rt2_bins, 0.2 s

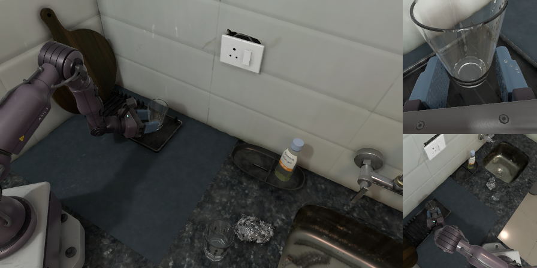R 347 362 60, 92 25 -31, 27 -96 0, 55. Camera 299 -318 749, 22 63 -75, 96 -27 6

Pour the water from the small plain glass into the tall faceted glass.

0 128 128 128 128 128 128 115
